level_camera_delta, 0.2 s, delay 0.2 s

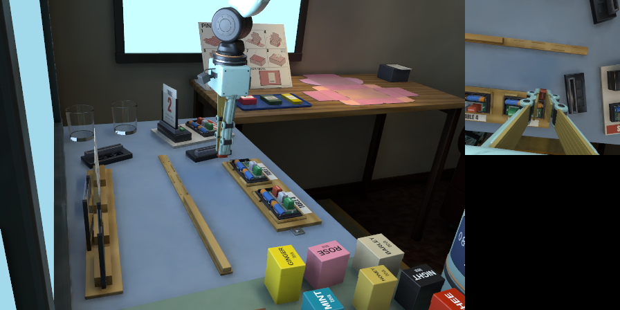R 4 457 1085, -1 100 0, -34 -1 94, 15. Base. Camera 1402, 3 41 91, 100 -7 0

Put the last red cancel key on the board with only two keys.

R530501503500428498498 B500500500
